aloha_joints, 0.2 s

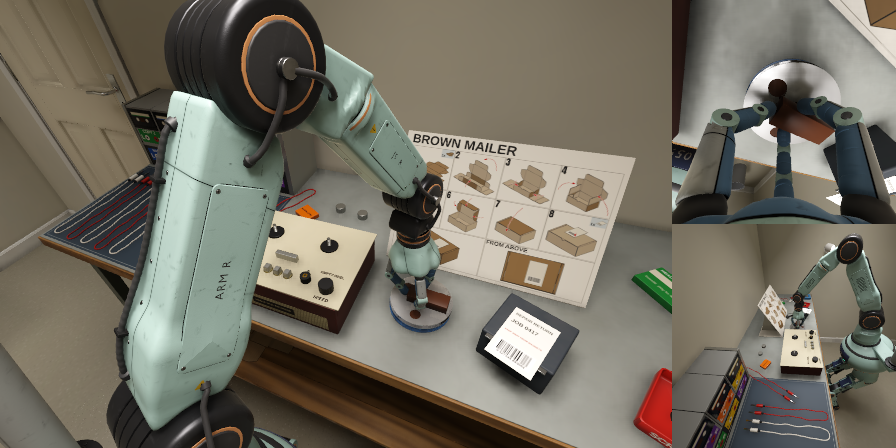R joints 25 17 118 1 34 70, 359 -196 864, 0 -8 -100, -8 -99 7, 32, tips 0 -19 147, 23 13 147, -23 13 147. Torso joints 210. Base. Camera -108 -242 1454, 69 31 -65, 33 -94 -8
[0.437, 0.296, 2.056, 0.014, 0.594, 1.215, 0.22, 0.000, -0.019, 0.147, 0.023, 0.013, 0.147, -0.023, 0.013, 0.147, 0.210, 0.000, 0.000, 0.000]

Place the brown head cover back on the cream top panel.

[0.437, 0.296, 2.056, 0.014, 0.594, 1.214, 0.09, 0.000, -0.002, 0.138, -0.003, -0.001, 0.133, 0.003, -0.001, 0.133, 0.210, 0.000, 0.000, 0.000]
